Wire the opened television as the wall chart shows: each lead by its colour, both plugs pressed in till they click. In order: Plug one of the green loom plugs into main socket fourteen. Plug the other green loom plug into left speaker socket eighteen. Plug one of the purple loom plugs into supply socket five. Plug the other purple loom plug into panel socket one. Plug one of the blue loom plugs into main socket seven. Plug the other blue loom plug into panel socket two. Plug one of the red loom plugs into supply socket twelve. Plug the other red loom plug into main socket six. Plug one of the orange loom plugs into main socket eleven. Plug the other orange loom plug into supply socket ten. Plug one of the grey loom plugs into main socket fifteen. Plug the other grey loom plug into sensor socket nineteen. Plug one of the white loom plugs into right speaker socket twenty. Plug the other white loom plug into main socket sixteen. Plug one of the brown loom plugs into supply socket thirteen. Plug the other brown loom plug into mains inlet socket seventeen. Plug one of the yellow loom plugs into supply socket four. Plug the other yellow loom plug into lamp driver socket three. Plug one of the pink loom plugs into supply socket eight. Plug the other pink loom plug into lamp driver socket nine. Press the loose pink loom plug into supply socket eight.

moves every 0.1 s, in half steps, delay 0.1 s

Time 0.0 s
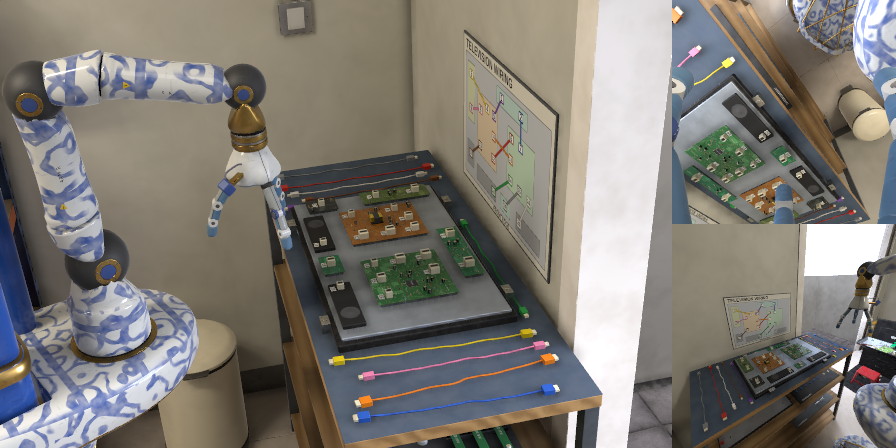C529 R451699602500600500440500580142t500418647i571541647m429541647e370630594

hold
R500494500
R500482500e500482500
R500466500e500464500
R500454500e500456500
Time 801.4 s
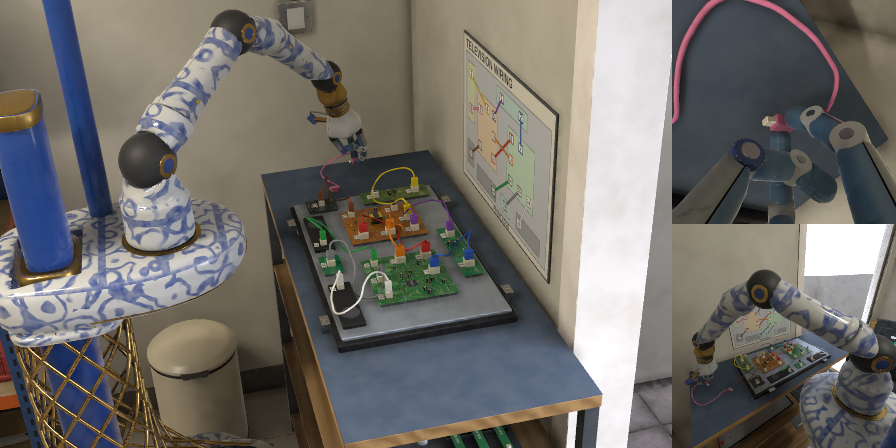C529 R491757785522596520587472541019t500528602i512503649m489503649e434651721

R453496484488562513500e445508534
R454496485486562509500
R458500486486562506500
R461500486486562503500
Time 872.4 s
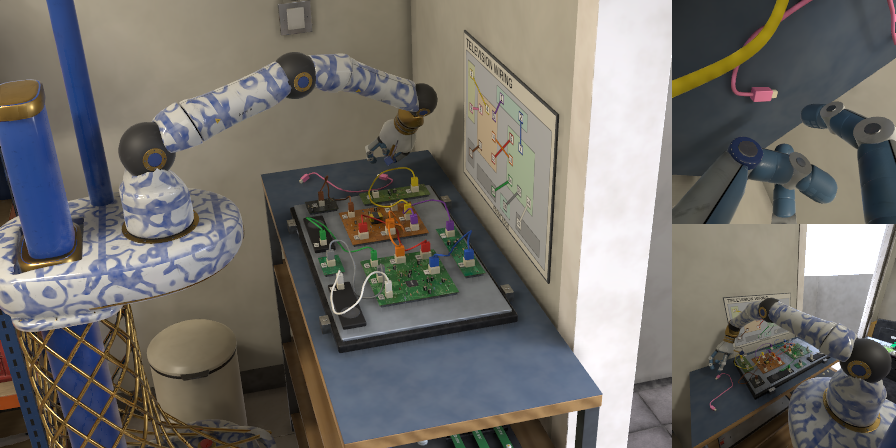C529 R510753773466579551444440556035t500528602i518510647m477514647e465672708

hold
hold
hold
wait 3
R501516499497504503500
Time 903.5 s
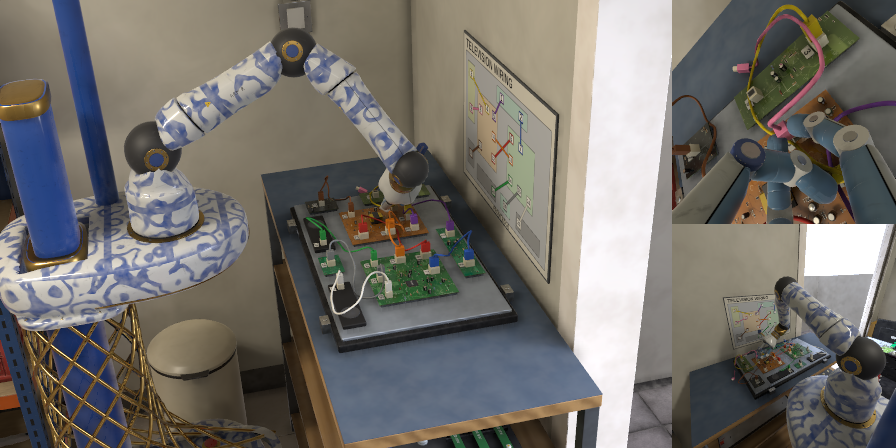C529 R514749718490561578543574448020t500528602i508507646m486501645e467654690

hold
hold
hold
R500504503491500498500
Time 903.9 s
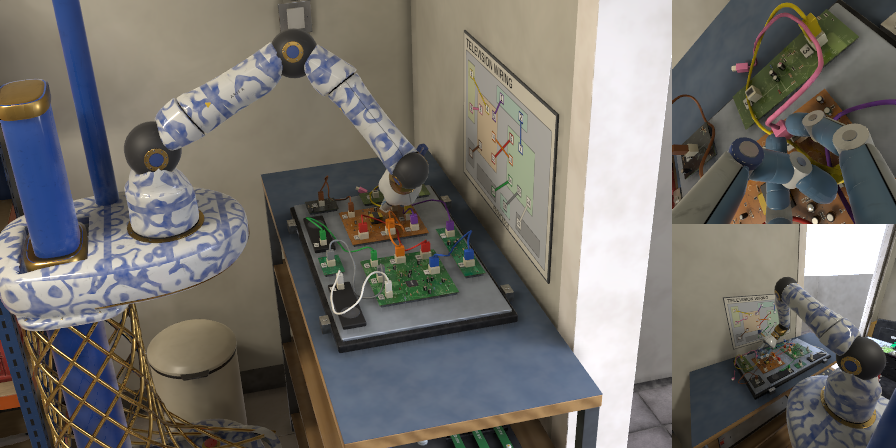C529 R514750718490561578543574448019t500528602i508506646m486500645e467654690

R499502504483500495500e483484530
R496500504473502494500
R497500506464504492500
R497502506458502489500
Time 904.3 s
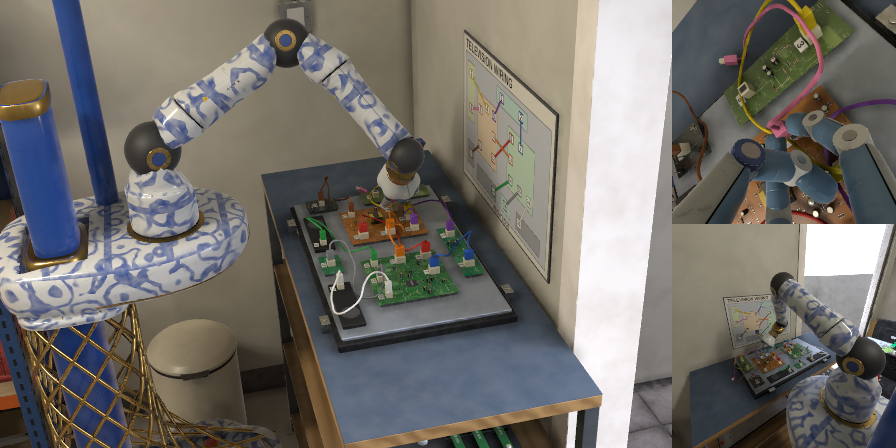C529 R514750718493573568545563437019t500528602i508506646m486500645e463650696

R497502506453502486500
R497502506453504486500
R497504506453504486500
R497504506453504486500e442498575
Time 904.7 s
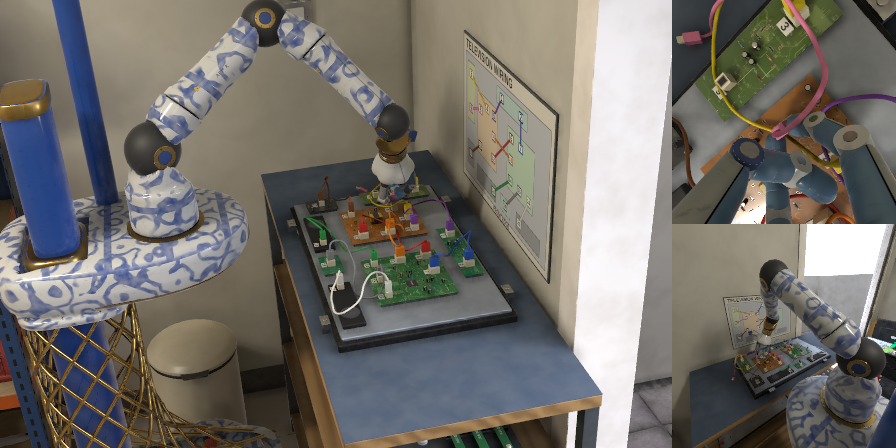C529 R514750718502591541548534420019t500528602i508507646m487499644e452643708

R499504507454504488500
R499504507458502489500
R497504506461502489500
R499504504470502491500
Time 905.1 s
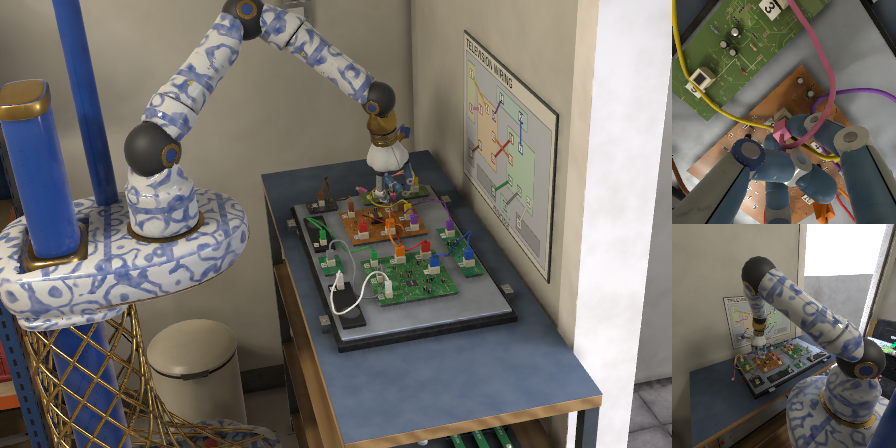C529 R513751718511599510548504413019t500528602i507508647m487499644e441643722

R500504503481502494500
R501504499496500499500
R500504497507500504500
R503502497509500502500
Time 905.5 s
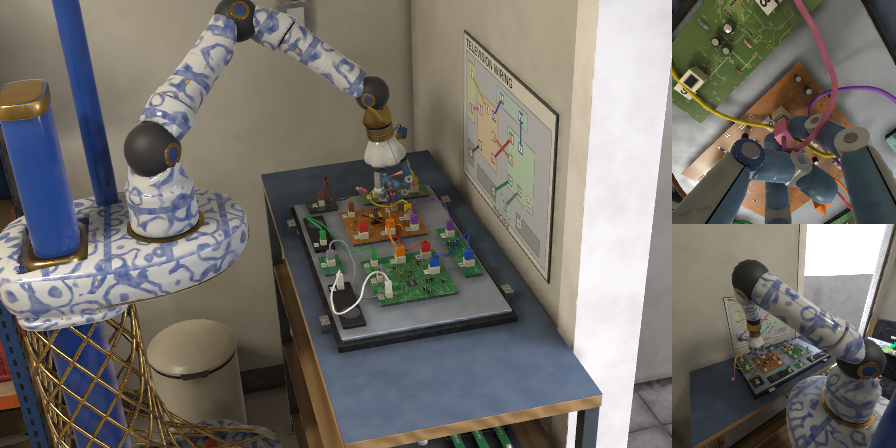C529 R513751719514599501548494412020t500529602i507509647m487499644e436646729

R501502499
hold
hold
R500502500499494501500
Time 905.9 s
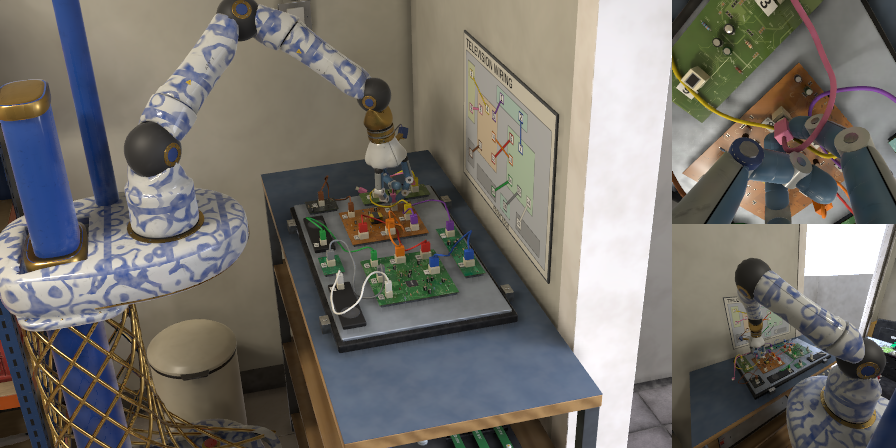C529 R513751719513599504548497412020t500528602i507509647m487499644e438645727

R500502500499486501500
R501502499500482503500
R501502499500482503500
R501504499499484501500
